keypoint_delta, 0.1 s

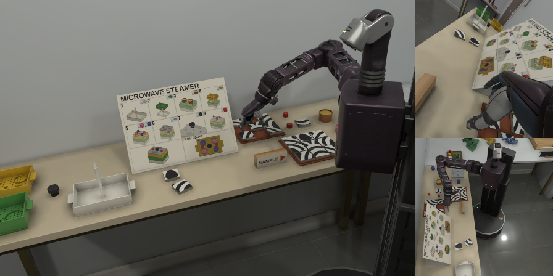R 113 753 1336, 9 99 -4, -99 9 5, 48, tips 13 -2 104, 13 80 106, 5 36 63, -9 34 55, -18 33 49. Base. Camera 853, -4 50 86, 100 8 0

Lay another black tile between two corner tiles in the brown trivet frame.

R449492484504496464498501488t500500500i500500500m500500500r500500500l499500500 B500500500
